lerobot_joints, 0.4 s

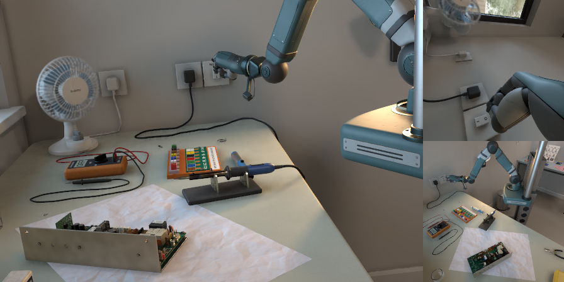R joints -7 36 115 -65 -35, 725 71 175, 87 -25 -43, 50 52 69, 0, tips 24 48 82, 17 54 126, 6 44 80. Torso joints 491. Base. Camera -599 1014 417, 80 -54 -27, -58 -81 -9
{"j1.pos": -6.7, "j2.pos": 35.6, "j3.pos": 115.3, "j4.pos": -65.1, "j5.pos": -35.2, "grip.pos": 0, "thumb_x.pos": 24.4, "thumb_y.pos": 47.5, "thumb_z.pos": 82.1, "index_x.pos": 16.7, "index_y.pos": 54.4, "index_z.pos": 126.5, "middle_x.pos": 6.1, "middle_y.pos": 43.8, "middle_z.pos": 79.5, "t1.pos": 490.8, "forward.pos": 0.0, "left.pos": 0.0, "turn_left.pos": 0.0}

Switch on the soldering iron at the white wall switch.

{"j1.pos": -5.8, "j2.pos": 37.9, "j3.pos": 112.6, "j4.pos": -64.7, "j5.pos": -35.2, "grip.pos": 0, "thumb_x.pos": 21.4, "thumb_y.pos": 44.7, "thumb_z.pos": 81.0, "index_x.pos": 16.8, "index_y.pos": 48.0, "index_z.pos": 124.8, "middle_x.pos": 6.1, "middle_y.pos": 43.0, "middle_z.pos": 74.1, "t1.pos": 490.7, "forward.pos": 0.0, "left.pos": 0.0, "turn_left.pos": 0.0}
